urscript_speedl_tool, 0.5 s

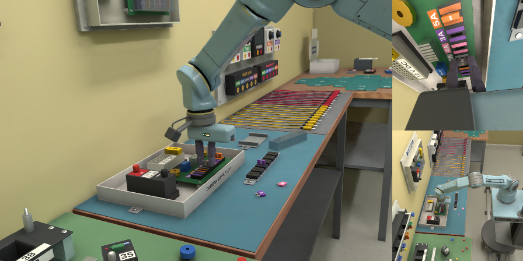R -1 300 810, 0 100 0, 87 0 -49, 17. Base. Camera 342, -2 27 96, 100 6 0

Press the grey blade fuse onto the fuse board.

speedl(in_tool([0.000, -0.002, -0.016, 0.00, 0.00, 0.00]), a=5)
rq_move(255)
set_base([0.000, 0.000, 0.000])
